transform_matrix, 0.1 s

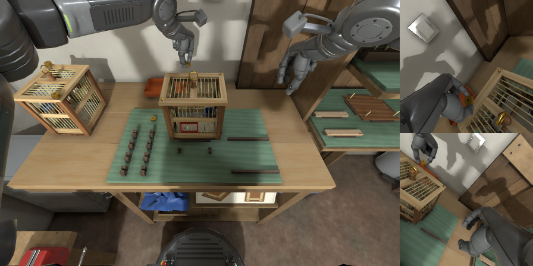R 459 -231 1129, 0 0 -100, 100 0 0, 30, tips 15 24 125, 24 69 125, 6 69 125, -10 40 66, -21 39 60. L 645 46 1087, -1 0 -100, -93 37 1, 10, tips 15 -29 124, 16 -63 125, 7 -45 63, -10 -43 56, -22 -41 51. Base. Head 0 50. Camera 83 -1 1396, 62 0 -79, 0 -100 0
right matrix: 0.001 1.000 0.003 0.459 1.000 -0.001 -0.001 -0.231 -0.001 0.003 -1.000 1.129; gripper: 0.030; thumb: 0.015 0.024 0.125; index: 0.024 0.069 0.125; middle: 0.006 0.069 0.125; ring: -0.010 0.040 0.066; little: -0.021 0.039 0.060
left matrix: -0.367 -0.930 -0.005 0.645 -0.930 0.367 0.005 0.046 -0.003 0.006 -1.000 1.087; gripper: 0.010; thumb: 0.015 -0.029 0.124; index: 0.016 -0.063 0.125; middle: 0.007 -0.045 0.063; ring: -0.010 -0.043 0.056; little: -0.022 -0.041 0.051
base: 0.000 0.000 0.000
head: 0.001 0.874

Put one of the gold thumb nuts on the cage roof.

right middle: 0.006 0.070 0.125
left matrix: -0.316 -0.949 0.003 0.644 -0.949 0.316 0.006 -0.011 -0.007 -0.001 -1.000 1.087; gripper: 0.000; thumb: 0.016 -0.038 0.122; index: 0.017 -0.053 0.122; little: -0.021 -0.041 0.051
